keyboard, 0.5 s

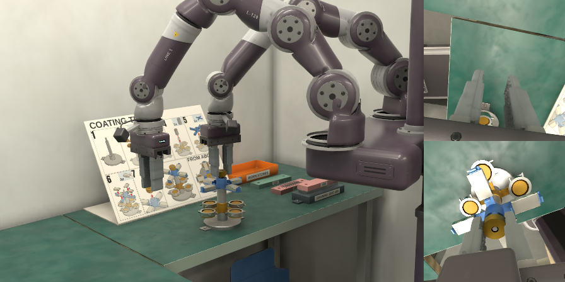R 15 372 1424, 0 100 0, 88 0 48, 27. L -149 361 1273, 1 100 0, -66 1 75, 28. Base. Camera 519, -1 20 98, 100 3 0

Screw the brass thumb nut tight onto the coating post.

R> d1 w1 k1 e62 x27
